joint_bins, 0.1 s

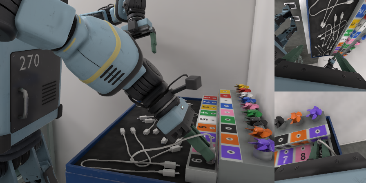R joints 110 33 -126 97 -136 51 -86, 604 -206 56, 71 -5 -70, -6 -100 0, 11. L joints 124 69 -102 128 -68 65 -46, 357 210 216, 19 -48 -86, 95 -15 29, 110. Torso joints 518. Base. Camera 575 -730 310, -22 94 -24, 97 23 0

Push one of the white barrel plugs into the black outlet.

128 128 128 128 128 128 128 0 128 128 128 128 128 128 128 255 128 128 128 128
